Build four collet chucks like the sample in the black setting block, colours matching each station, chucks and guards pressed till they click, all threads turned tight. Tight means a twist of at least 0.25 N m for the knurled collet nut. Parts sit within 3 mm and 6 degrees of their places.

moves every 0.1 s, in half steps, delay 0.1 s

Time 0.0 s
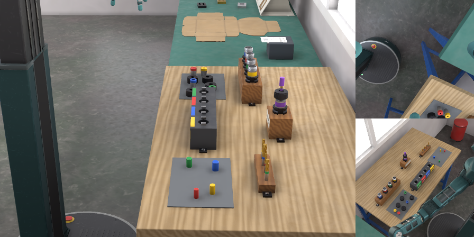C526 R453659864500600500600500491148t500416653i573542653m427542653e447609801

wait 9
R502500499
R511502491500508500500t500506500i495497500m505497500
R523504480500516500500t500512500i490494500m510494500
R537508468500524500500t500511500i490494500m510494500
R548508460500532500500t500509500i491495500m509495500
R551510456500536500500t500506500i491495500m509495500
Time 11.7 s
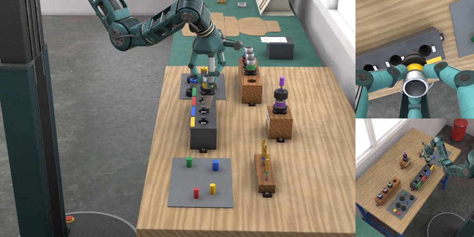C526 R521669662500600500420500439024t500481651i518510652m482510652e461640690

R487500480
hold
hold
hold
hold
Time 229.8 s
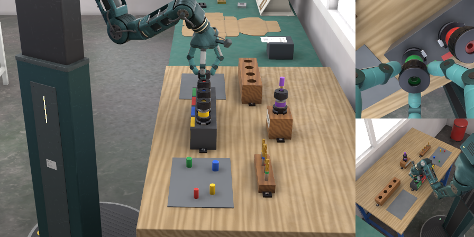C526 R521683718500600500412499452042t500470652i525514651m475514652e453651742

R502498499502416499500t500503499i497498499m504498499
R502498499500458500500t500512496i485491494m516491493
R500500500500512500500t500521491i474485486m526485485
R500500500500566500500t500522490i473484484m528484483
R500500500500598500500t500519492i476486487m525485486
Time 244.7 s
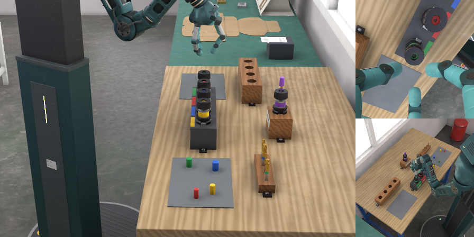C526 R521662718500600500400500506041t500470652i524514652m476514652e459648741

hold
R500500500500500500500
hold
B496500504
B489500512
B481500521
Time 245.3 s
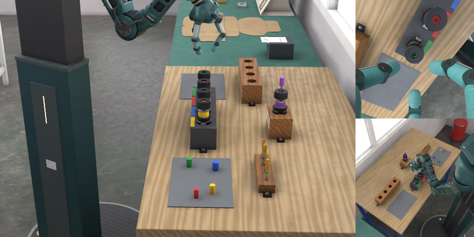C526 R521661719500600500400500504046t500469652i527516652m473516652e460648741

B473499529
R495500496 B466499536
B459499542
R499500498 B453498550
B447497558
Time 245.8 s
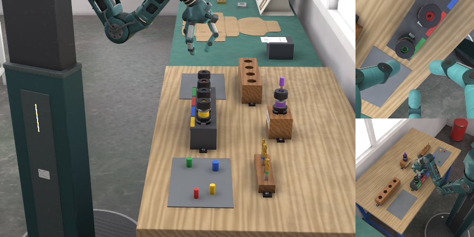C526 R515661718500600500400500491046t500469652i527516652m473516652e452648733

B443497562
B438496567
R499500498 B434496572
B431495574
B430495576
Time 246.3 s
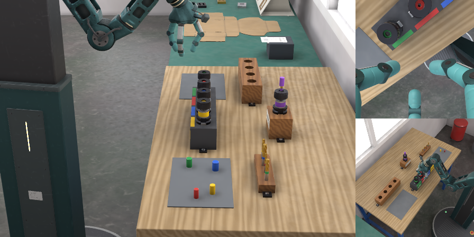C526 R503661715500600500406500466046t500469652i527516652m473516652e439648715

R502500499500498500500 B430495576
B430495575
B430495576
B431495575
B434495571
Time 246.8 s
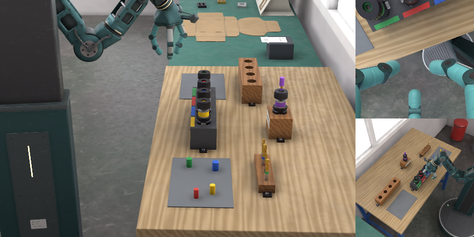C526 R491661708500600500421500439046t500469652i527516652m473516652e430648689

B438496567
B442496561
B447496557
R502502504 B453497550
B459498542
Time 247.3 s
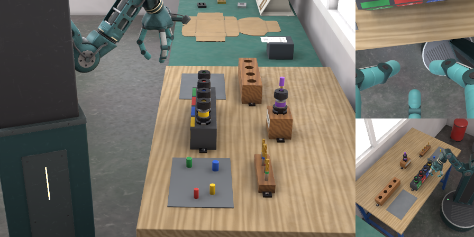C526 R483661700500600500438500422046t500469652i527516652m473516652e429648666

R501500502 B465498536
B473498530
R499500503500502500500 B481499520
B488499510
R500502504
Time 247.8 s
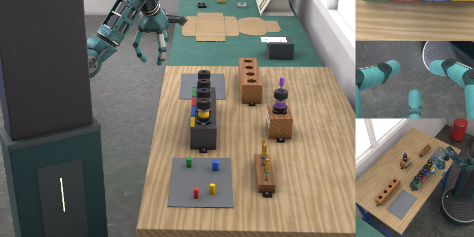C526 R481661694500600500446500416046t500469652i527516652m473516652e431648653

R499502503 B500499497
B501499491
B500499484
B500499476
R503498496 B500499468
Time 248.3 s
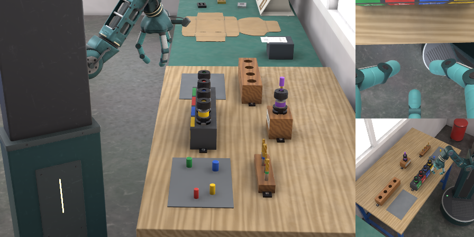C526 R484661692500600500443500418046t500469652i527516652m473516652e432648651

B500499462
B500499455
R500500500 B500499448
B500499443
B500499438
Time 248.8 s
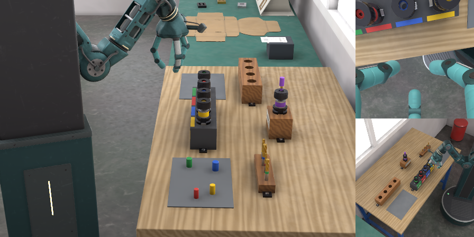C526 R497661677500600500430500428046t500468652i527516652m473516652e438648647

B499499433
B499499429
B499499425
B500499422
R500500500 B500499419
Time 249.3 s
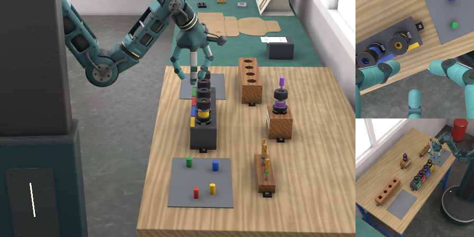C526 R511661650500600500414500449046t500468652i527516652m473516652e446648637

B499499418
B499499417
B499499416
R499500498 B499499417
B499499416
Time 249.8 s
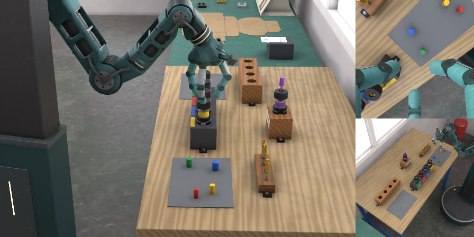C526 R518661616500600500402500478046t500468652i527516652m473516652e453648623

B499498418
B499498420
B499498424
B499498427
B499498431
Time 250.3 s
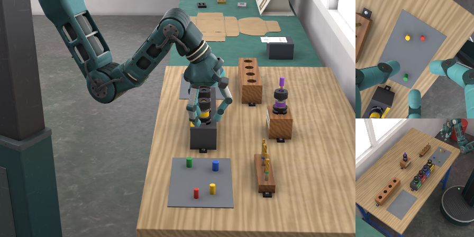C526 R514661582500600500400500509046t500468652i527516652m473516652e454648608

B499498435
B499498440
B499498445
B499498451
R501500502 B499498458
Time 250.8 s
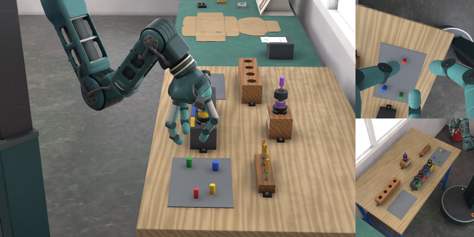C526 R505661558500600500405500531046t500468652i527516652m473516652e452648597

B499498464
B500498471
B500498478
R501500502 B499498487
B499498494
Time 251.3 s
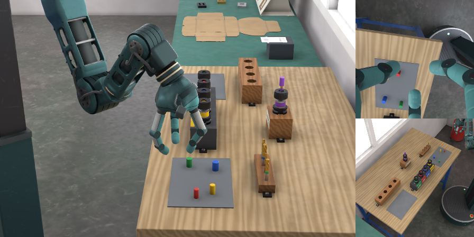C526 R498661547500600500409500542046t500469652i527516652m473516652e450648591

hold
hold
R504502503 B500500500
R516508512500496500500t500506500i495497500m505497500
R532514526500490500500t500511500i490494500m510494500
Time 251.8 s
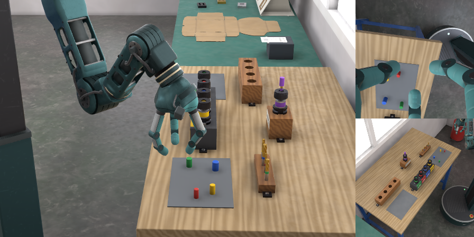C526 R498662547500600500409500543046t500469652i527516652m473516652e450648591

R554524541500484500500t500511500i490494500m510494500
R569532551500482500500t500508497i489494495m511494495
R578536558500480500500t500501500i499499500m501499500
R582538562500478500500t500505498i494496497m507496497
R585538563499476498500t500515494i482490490m518490490
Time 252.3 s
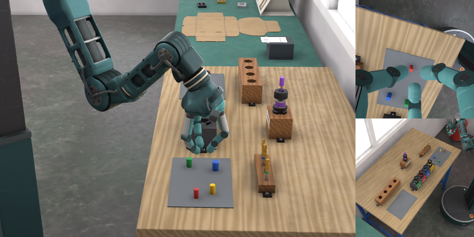C526 R515669560499600500404499527021t500480651i516509651m484509651e454648597

R584536561501476497500t500499501i501501501m499501501
R584536561501478497500t500505498i493496497m507496497
R584536561499478498500t500492504i509505505m491505505
R582538562499478498500m493504504
R584538561501478497500
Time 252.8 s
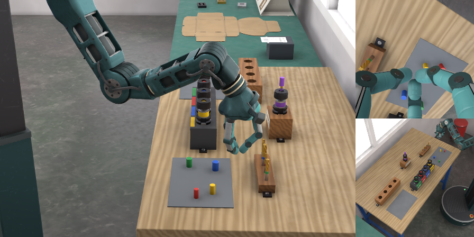C526 R538680576499600500400499506010t500485650i511506650m490506650e463646603

R580536559501478497500i504502502
R574532555501480497500
R557524542501484497500
R541516528501488497500
R521506513
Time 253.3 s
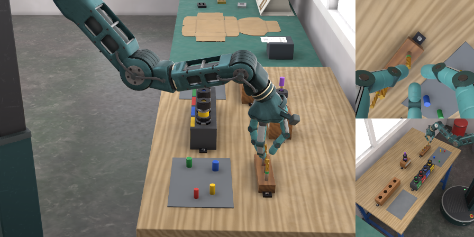C526 R556689591499600500401499488021t500481652i516509652m484509653e475638607

hold
hold
hold
hold
hold
R499506498
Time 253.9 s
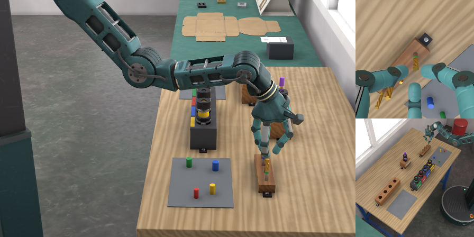C526 R558689592500600500401500487021t500481652i516509652m484509653e477637607

R498514496
R499524498
R500530500
R500532500
R500532500t500502500i498499500m503498500
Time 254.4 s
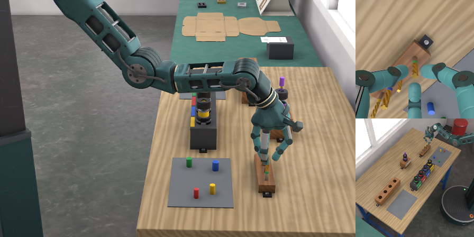C526 R558695591500600500401500487021t500481652i516509652m484509653e477637607

R500526500t500504500i496498500m505497500
R500520500t500504500i496497500
R500512500t500504500i496497500m505497500
Rt500504500i495497500m505497500
Rt500504500i495497500m505497500
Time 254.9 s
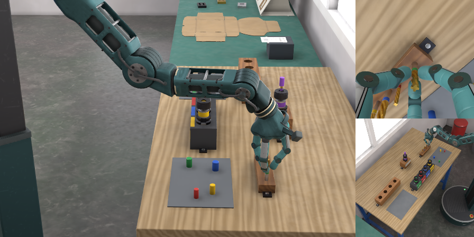C526 R558700591500600500401500487010t500486652i512507653m489506653e477637607

Rt500505500i497499499m501499499
Rt500504498i494496496m507496496
Rt500508495i488493492m513492491
Rt500512493i483490489m518489488
Rt500512493m517490489
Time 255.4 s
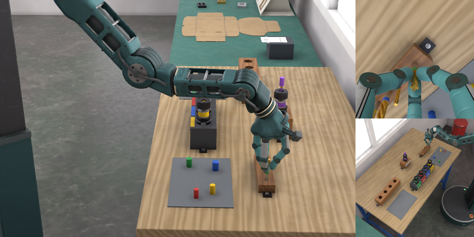C526 R558700591500600500401500487005t500488652i510506652m492505652e477637607

R498496501
R498480501m516491490
R500460500498498501500
R500440504498490501500
R497428511500480500500
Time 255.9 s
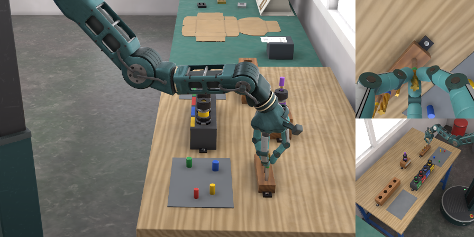C526 R558694591500600500401500485005t500489652i510505652m492505652e477637607

R494426522501472502500
R491430533501466502500
R488440545501464502500
R485448556501462502500
R483456564501462502500
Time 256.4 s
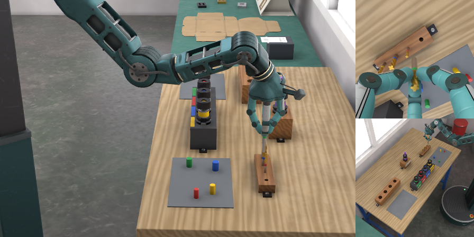C526 R555676600500600500409500458004t500489652i510505652m492505652e478637608

R481464570501464502500
R480472571501464502500
R481478572501464502500
R480484575501464502500
R480488575503464501500
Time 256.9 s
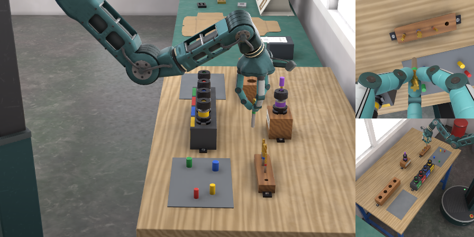C526 R550668619500600499429499429004t500489652i510505652m492505652e478637614

R480490575502462499500
R480492575500464500500
R480492575501464502500
R481494577501464502500
R481494577500464500500
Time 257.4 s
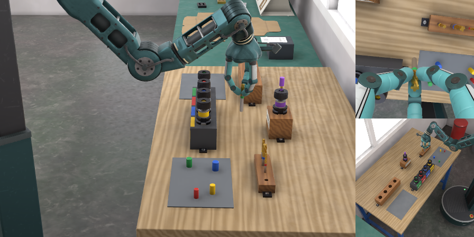C526 R544665640500600500458500409004t500489652i510505652m492505652e478638623

R478492576500464500500
R480492575501464502500
R480492575501464502500
R480494575501464502500
R478492576502464499500
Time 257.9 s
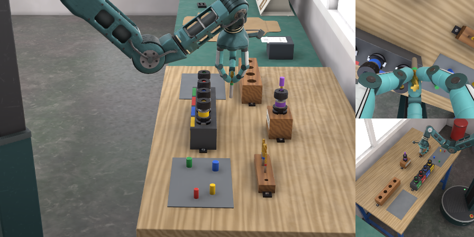C526 R538664660500600499491499400004t500489652i510505652m492505652e479636632

R480492575502464499500
R478494576501462502500
R478494576501462502500
R480492575500464500500
R481492577500464500500
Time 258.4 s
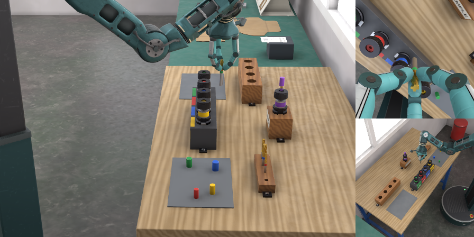C526 R532662681500600500526500404004t500489652i509505652m492505652e480632643

R480492575500464500500
R478492576501464502500
R478492576501464502500
R480494575502464499500
R480496575502464499500
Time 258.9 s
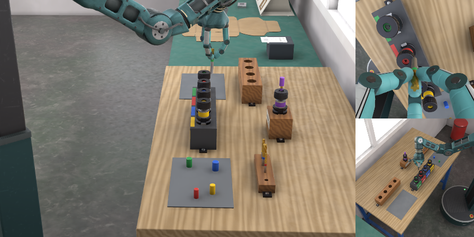C526 R526660702499600499557500418004t500489652i509505652m492505652e482624656

R480502571500466500500
R482508562500468500500
R487516543502476499500
R495518523502484499500
R499512510500492500500
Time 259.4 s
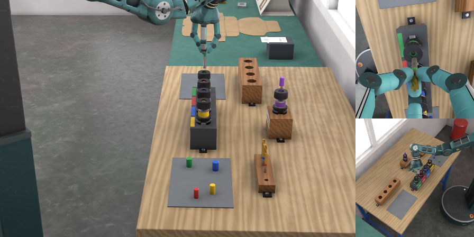C526 R522663718500600500578500437004t500489652i509505652m492505652e483614668

hold
hold
hold
hold
R500502500
R500506500
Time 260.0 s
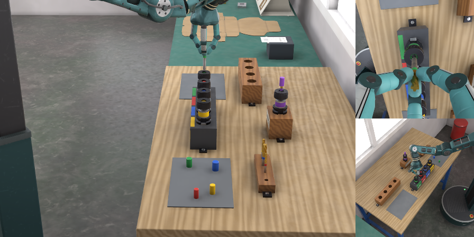C526 R522663719500600500579500439004t500489652i509505652m492505652e483612669

R499510498
R499510498
R500510500
R498510501m515492491
R498510501
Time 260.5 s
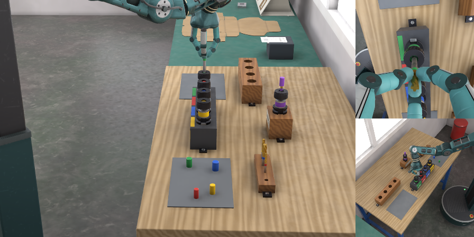C526 R522666718500600500579500439004t500489652i509505652m492505652e483612669

R500512500
R500510500
R500510500
R500510500
R500512500
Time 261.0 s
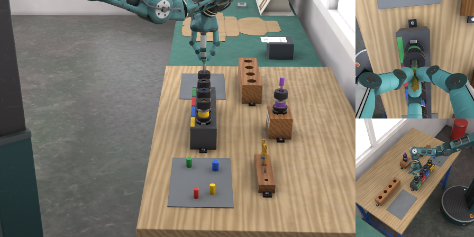C526 R521669718500600500579500439005t500489652i509505652m492505652e482613668

R500510500
R500510500
R500510500
R500510500
R500510500
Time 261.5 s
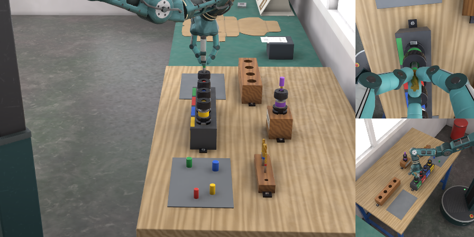C526 R521672718500600500579500439005t500489652i509505652m492505652e482613669

R500512500
R499512498
R500510500
R500510500
R500508500
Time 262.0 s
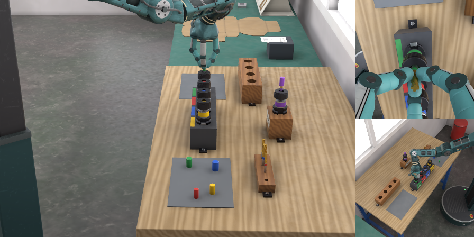C526 R521676718500600500579500439005t500489652i509505652m492505652e483613669

hold
R500504500500498500500
hold
hold
R501500502
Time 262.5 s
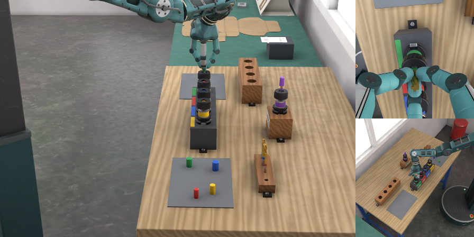C526 R522676719500600500579500439004t500489652i509505652m492505652e483612669

hold
hold
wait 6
R500502500500502500500t500506497i492495495m508496496
R500504500500504500500t500501500i499500500m501500500
R499504498500506500500t500499500i501500500m499500500
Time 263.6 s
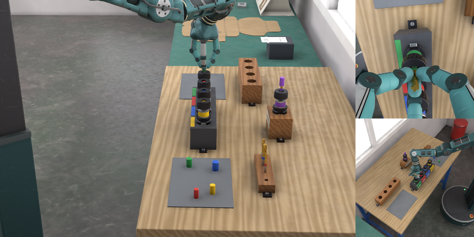C526 R522676719500600500579500439005t500489652i510506652m492505653e483612669

Rt500498500i501501500m499501500
R500508500500504500500t500498499i502501499m498501499
R501508502500506500500t500497500m498501500
R500506500t500491500i508504500m490506500
R500504500500504500500t500486501i512507501m487508500
